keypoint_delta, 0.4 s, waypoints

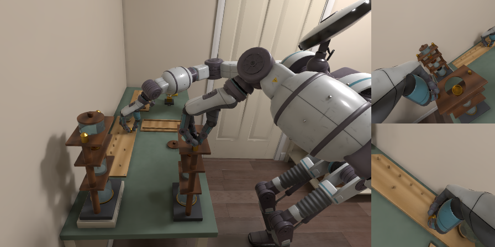R -257 651 1073, 0 100 1, -98 0 -19, 9, tips 21 42 153, 33 69 154, 9 73 155. L 60 350 543, -3 100 -1, 100 3 0, 0, tips 23 -52 153, 34 -63 155, 9 -64 153. Base. Camera 679, 4 49 87, 100 -8 0

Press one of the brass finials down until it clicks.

R499502499490500499507499502t500509497i500498499m499494498 L497511500505501500505501500t499496499i499504498m500501500 B500500500
